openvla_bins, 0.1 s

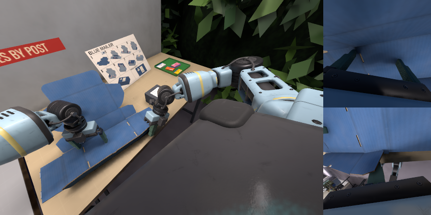R -51 127 530, -32 87 37, 67 -6 74, 0. L -328 170 510, 3 75 66, 97 -19 17, 109. Base. Head -40 48. Camera 508, 0 -67 -74

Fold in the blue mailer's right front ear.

123 122 130 125 126 129 1 128 128 128 128 128 128 255 128 128 128 128 128
